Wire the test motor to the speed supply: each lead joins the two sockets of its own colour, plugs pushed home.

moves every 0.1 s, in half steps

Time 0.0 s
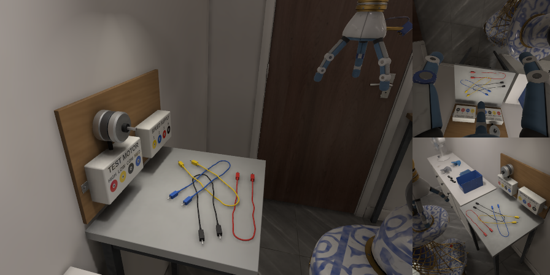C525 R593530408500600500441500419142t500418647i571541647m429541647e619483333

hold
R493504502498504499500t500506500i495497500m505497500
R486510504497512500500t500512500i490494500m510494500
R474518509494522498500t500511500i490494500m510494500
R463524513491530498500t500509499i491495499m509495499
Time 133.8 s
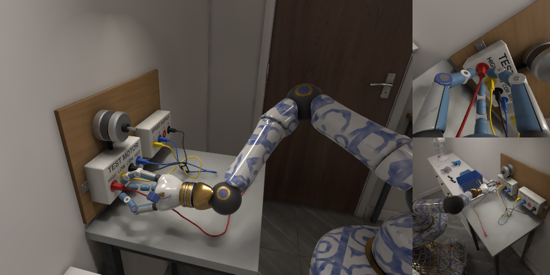C525 R451596381404509525518450585026t500479647i518510647m482511647e565547407

R513498498
R529496494
R550490488500506497500
R563484483500512494500
R568474485497522492500
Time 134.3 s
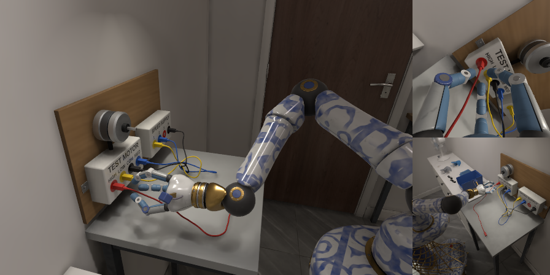C525 R459594379404510527519450585025t500480646i518510647m482511647e568543408

R569466491496530489500
R571474506496534486500e503462487
R571488522495534485500e509474492
R572500533492536485500e511484499
R569506536493536486500e508492499
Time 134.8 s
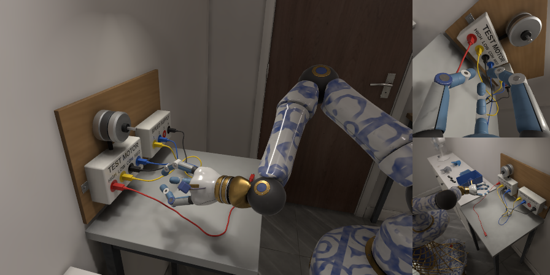C525 R479590382418523552537452579025t500480646i518510647m482511647e571534406

R569510539493536486500e509496502
R569510539491536486500e511496502
R568510538489536488500e512502505
R567510539489538488500e511492502
R567510539489536488500e512468489
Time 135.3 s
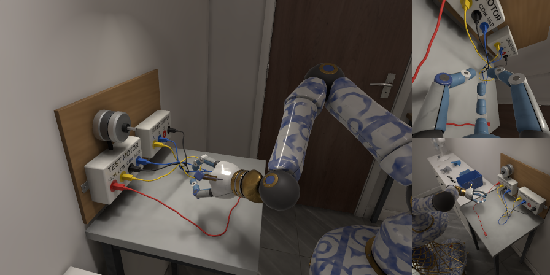C525 R496593391438535570553453570025t500480646i518510647m482511647e574533407

R569510539488536489500e514448478
R571510540487538491500e518440473
R568510541487538491500e521452479
R567510539485536493500e529468488
R568510541487536494500e533468489
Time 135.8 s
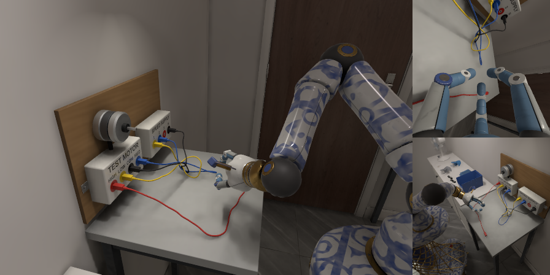C525 R516596403468549581571456555025t500480646i518510647m482511647e581521403

R568510541487536494500e536472492
R567510539485536495500
R565514541484536497500
R562518541484536497500
R552526537486532498500e535514517
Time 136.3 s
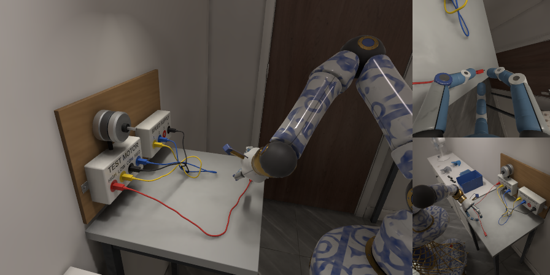C525 R534600413495560580584459536025t500480646i518510647m482511647e591517403

R542534534487528499500e524524521
R529540528490522499500e511528520
R517540523493516499500e500530518
R508534515496510499500
R504526511
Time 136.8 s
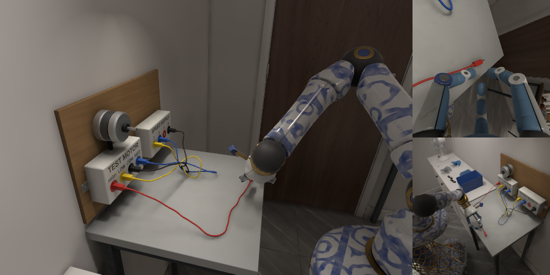C525 R541609420509566574589461524025t500480646i518510647m482511647e594524408

R500516506
hold
hold
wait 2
R500500503500502500500
R499502507500508500500
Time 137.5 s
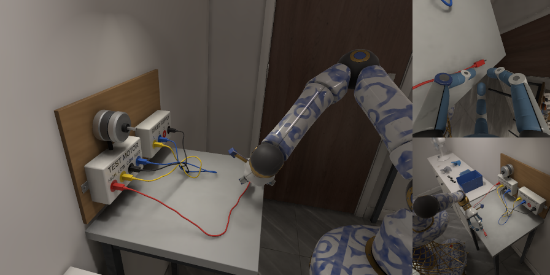C525 R542612421510567574589461523025t500480646i518510647m482511647e593525408

R497504516500514500500
R495506524500522500500
R494508532500526500500
R492514533500528500500
R495520530500526500500
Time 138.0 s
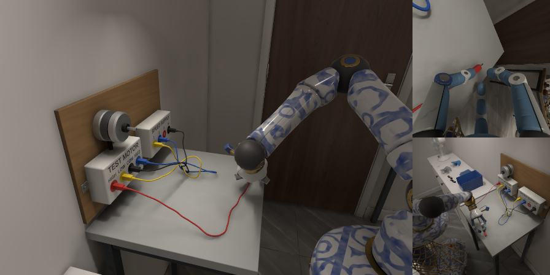C525 R541614427523567571592461507025t500480646i518510647m482511647e589529410

R496524523500520500500
R498524514500512500500
R499518507500506500500
R499514502
hold
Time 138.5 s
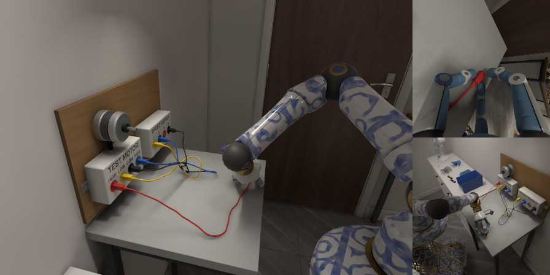C525 R540619431532567567592461495025t500481646i518510647m482511647e585534411

hold
R503502500t500496502m500499500
R503500500
Rt500495502
Rt500495502
Rt500495502
Rt500494502
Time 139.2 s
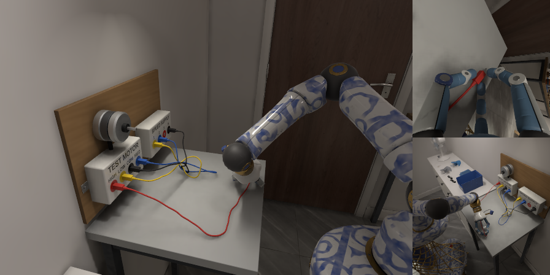C525 R540619431532567567592461495024t500481646i518510647m482510646e585534411

Rt500501501m511494500
Rt500514501
hold
Rt500511500m507495499
Rm512488495
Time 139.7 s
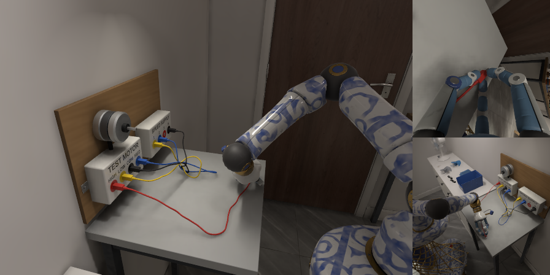C525 R540619431532567567592461495015t500490649i518510647m488511650e585534411

Rm513485493
Rm512485493
hold
hold
hold
R500486500
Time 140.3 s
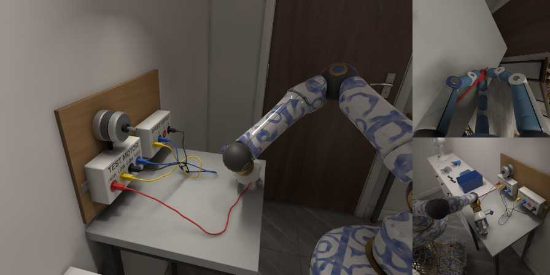C525 R540619431532567567592461495015t500489649i518510647m490510650e585534411

R499470502500496500500
R492452503500488500500
R486442507500480500500
R478444510500470500500e536460486
R471454515500464500500
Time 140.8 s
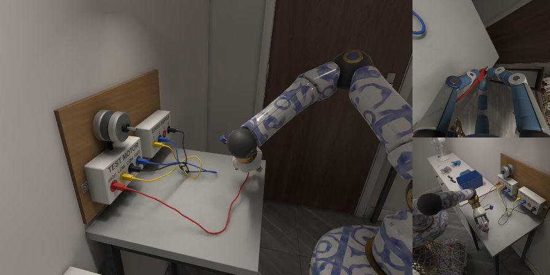C525 R537608432522567571592461508015t500487650i518510647m491509650e590525408

R464466519500462503500
R459472520500462503500
R456480520499462502500
R453484523500460500500e527498502
R452486525502460501500
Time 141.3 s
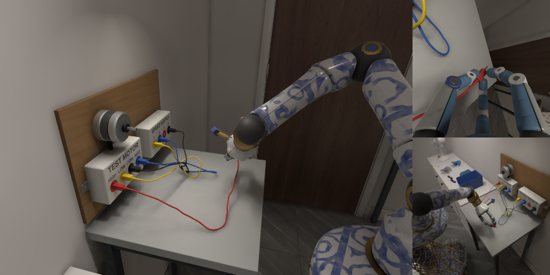C525 R526601438497567574584461538015t500487650i518510647m491509650e598521406

R452488525500460503500
R453488523499460502500
R453488523499460502500
R452486525500460503500e526512507
R452488525500462503500e526516510
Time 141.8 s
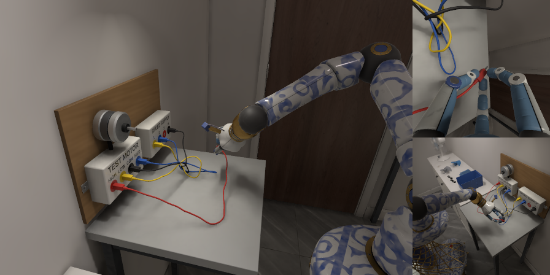C525 R513597444471567568565461565015t500487650i518510647m491509650e604521407

R452488525499462502500e522516508
R452488525499460502500
R451488526499460502500
R451488526497460503500
R451490523497460503500
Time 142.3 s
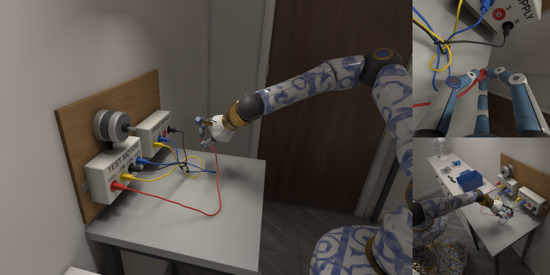C525 R501594449452567556542462582015t500487650i518510647m492509650e607525409

R451490523499460502500
R449492522499460502500e488528516
R449494522499462502500
R453496520500464503500
R455496519500468503500
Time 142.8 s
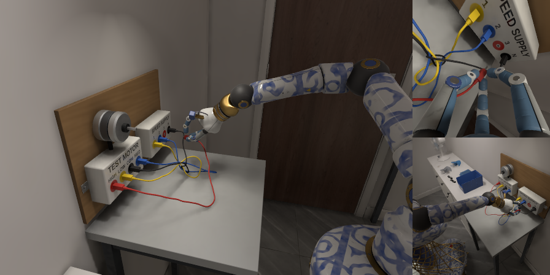C525 R488592455435567536512463592015t500487650i518510647m492509650e604532413

R457498516499472502500
R460502513500478500500
R467504508502486501500
R475502505
R486500504
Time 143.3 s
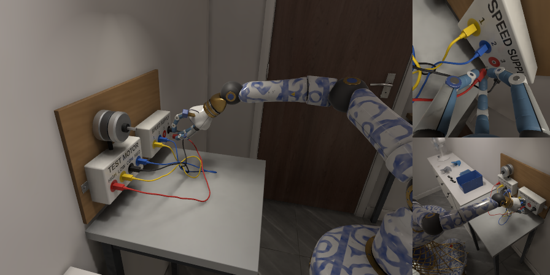C525 R477592458429567523495463593015t500487650i518510647m492509650e597544416

R494500500
hold
hold
hold
R498498506
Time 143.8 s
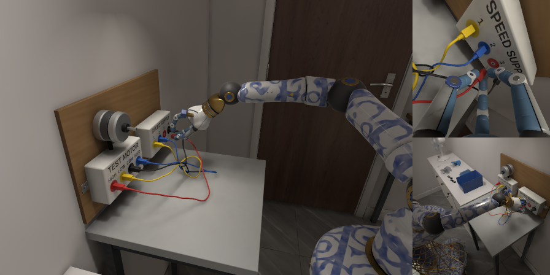C525 R476592458429566523495463593015t500487650i518510647m492509650e596544416

R495496509500498500500
R491496511
R489496509
R489498506498500499500
R489500504
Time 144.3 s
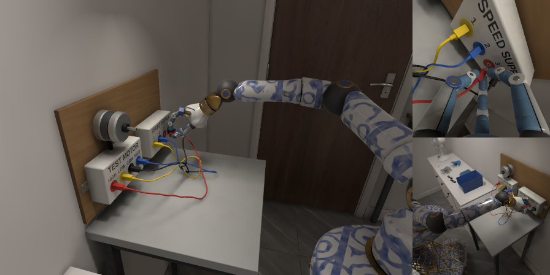C525 R474591461429567522494463593015t500487650i518510647m492509650e593546417

R492502503
R493502505
R493504505
R493504505
R495502503
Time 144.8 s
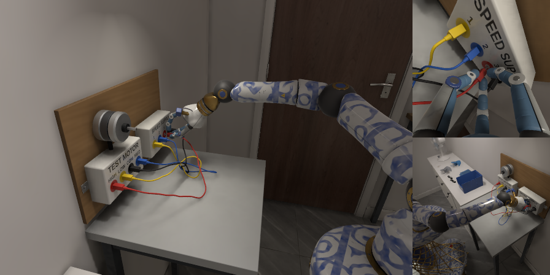C525 R472592462429567522494463593015t500487650i518510647m492509650e591548417

R493500502
R492498501
R490498502
R490500502
R492500501
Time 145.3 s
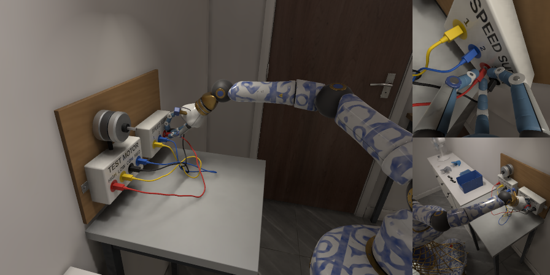C525 R470592462429567522494463593015t500487650i518510647m492509649e589548416

R494500500
R494500500
hold
hold
R497500500t500507497m508492495
R500500500t500502499m502497499
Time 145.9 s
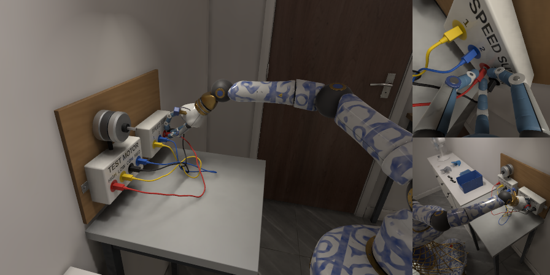C525 R470592462429567522494463593015t500486650i518510647m492509649e589548416

R502500501502500504500t500499500m499500500
R503502500504498511500t500499500i501501500m499500500
R506506500504498520500t500499500i502501500m498500500
R508508499507498525500t500498499i503502500m498501499
R510506498509498529500t500494499i506503500m494502499
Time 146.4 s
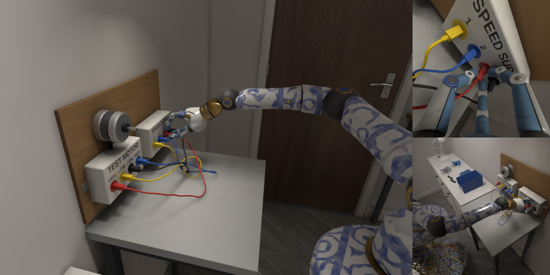C525 R471593462420555524498458591021t500483650i520512647m490510649e595550418

R510508498509498532500t500491497i507504500m491502498
R510510501509498535500t500496497i504502500m494500498
R508510499510498535500t500501498i501500500e534538506
R507510495508498533500t500503499i498499500m499499499e536582507
R505510494508496533500i496498500m499499500
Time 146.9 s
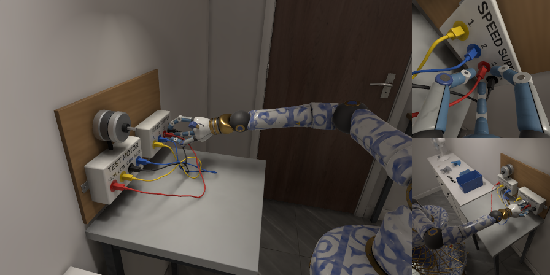C525 R473594461407528525509452587029t500480647i524514647m484510647e606561420

R506510500508498531500t500501500i496498500
R504510501506500527500i496498500m499499500
R503506503504500520500t500501500i496498500
R503506503504500514500i496497500m498498500
R502504501
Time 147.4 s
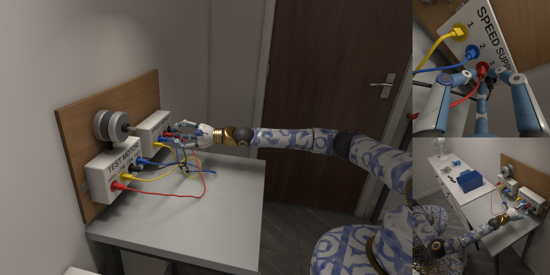C525 R474595461404510525517450585024t500481647i519511647m484510646e610583418

Ri498499500
hold
hold
R502502501t500506500i495497500m503497501
R503504500499500502500
Rt500506500i495497500m504497500
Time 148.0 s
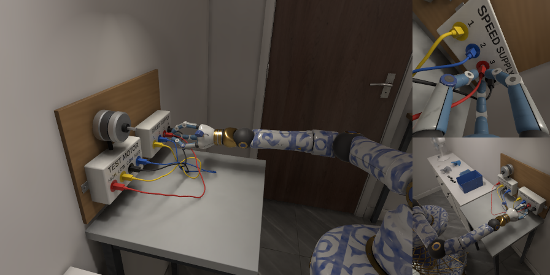C525 R474596462404509525518450585015t500485647i514508647m487508647e610584418

Rt500506500i495497500m505497500
Rt500506500i495497500m505497500
Rt500506500i495497500m504497500
R497498500t500501499m505496499
R493496502t500505497i494497497m505496497
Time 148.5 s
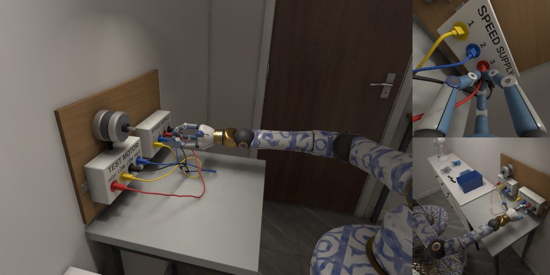C525 R474596462404508525518451585003t500490648i509505648m492505648e610584417

R487496502t500512494i487492492m512492492
R482498503t500517491i480489487m519489487
R476500503t500518490i479488485m520488486
R472500505
R468500507
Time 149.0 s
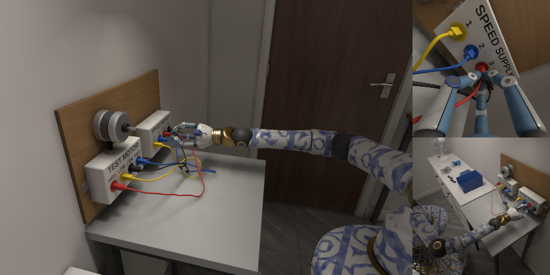C525 R473595462404508525518451585001t500491647i508505647m492504646e608584418

R464502508i480488486
R458502509
R454502510
R454502510
R455502509
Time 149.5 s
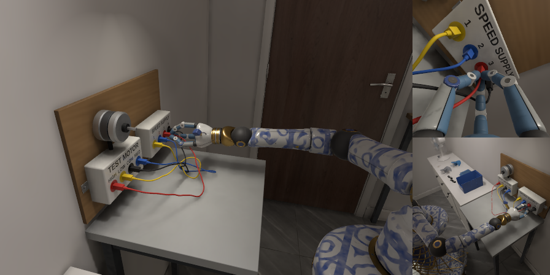C525 R473595462404509525518451585002t500490647i508503646m492502646e607582418

R492508503498500499500 B500500500
hold
hold
hold
hold
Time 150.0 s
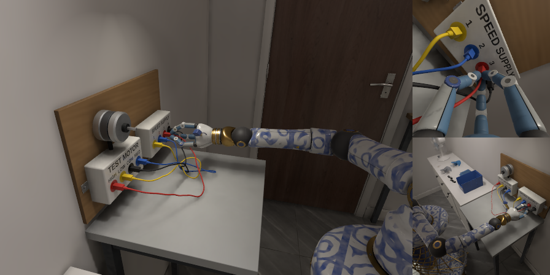C525 R473596462404509525518451585001t500491647i508504647m493504646e608583418

R489504504
R490504502
R493504502
hold
R496502502
R497502500
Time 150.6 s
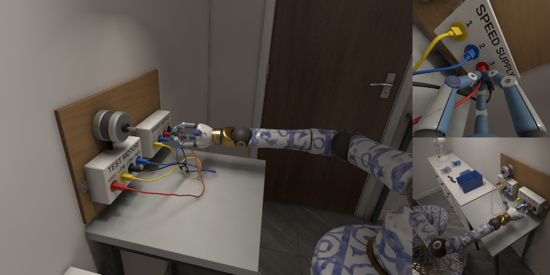C525 R473596462404509525518451585001t500491647i508505647m493504647e608583418

R500500500
hold
R499500502
hold
hold
R500500500
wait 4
Rt500511494i486491490m514492490
Rt500497497i500499496m500500496
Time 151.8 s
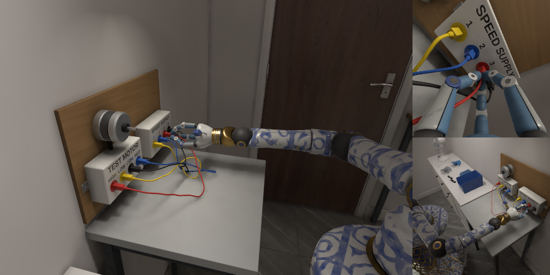C525 R473596462404509525518451585001t500492647i508505647m492505647e609584418

Rt500484499i513507499m487507499
Rt500482500i516508500m484509500
Rt500485501i515508502m483510502
Rt500494501i507504501m486507502
Rt500499500m489505501
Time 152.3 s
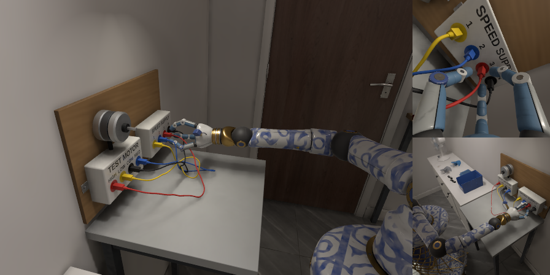C525 R473595462404509525518451585037t500473646i523513647m479514646e609583418

Rm491503501
hold
Rm494500501
R513500501
R528496495
R550488491m495499501
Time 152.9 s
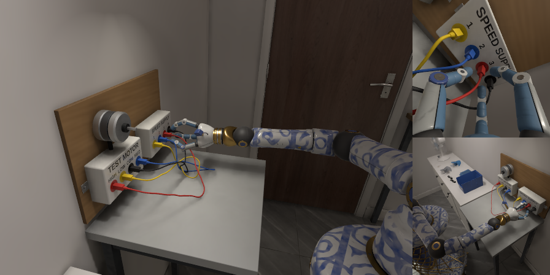C525 R475595461404509525517451585039t500473646i523513647m475515646e611583418

R566480485
R579462482498500496500m498499501
R583448477498500490500m504499500
R574440479496498483500m505499500
R557440483494498479500m505499499e543338490
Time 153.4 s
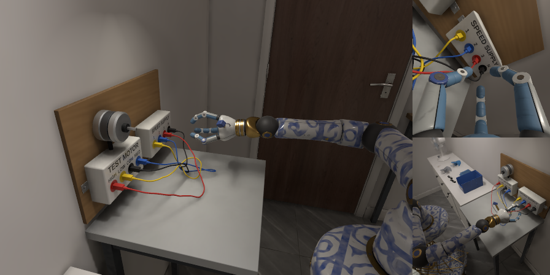C525 R494585457405516526515451586039t500473646i523513647m474514647e630571415

R542444486494498476500
R529454488493498478500
R521460497494502479500
R516462500496502480500
R514462499496500478500
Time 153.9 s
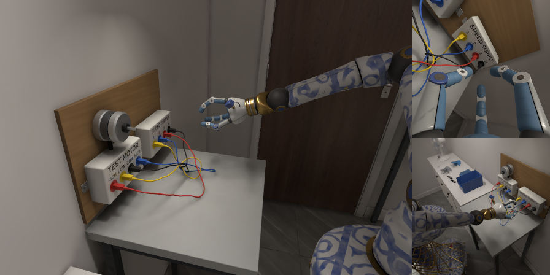C525 R501575454409533524507454588038t500473646i523513647m477513646e622518403

R513458498495500475500
R508456497494500474500
R506462500494500476500
R504470501496502480500
R504480501496502486500
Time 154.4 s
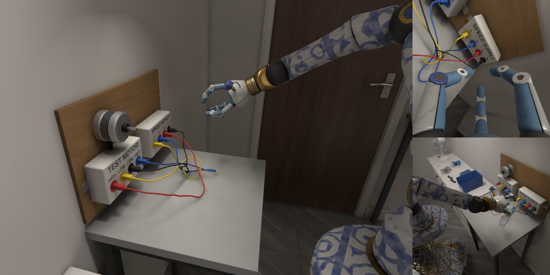C525 R504565453418553521496458591038t500473646i523513647m477513646e603497384

R502488501498500490500
R502496501
hold
hold
R498500499
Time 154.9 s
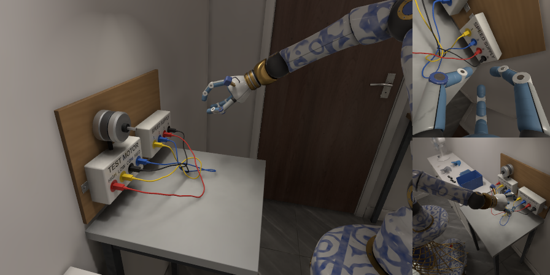C525 R505563454420557521494459591038t500473646i523513647m477513646e600496382

R498500499498500499500
hold
hold
hold
hold
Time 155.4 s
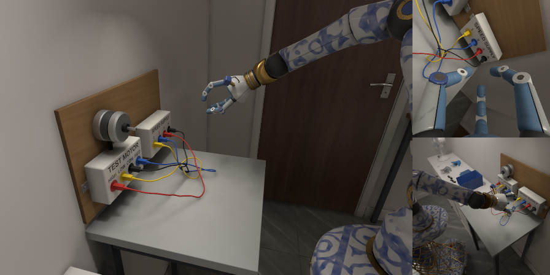C525 R504563453421558520494460591038t500473646i523513647m477513646e600495382

hold
hold
hold
hold
hold
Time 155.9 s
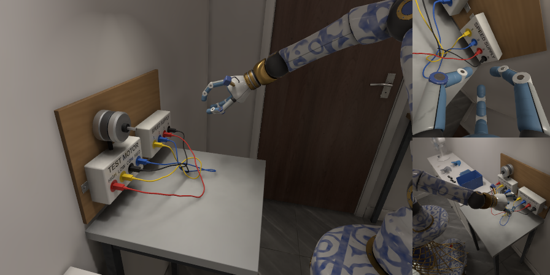C525 R504563453421558520494460591038t500473646i523513647m477513646e600495382

done
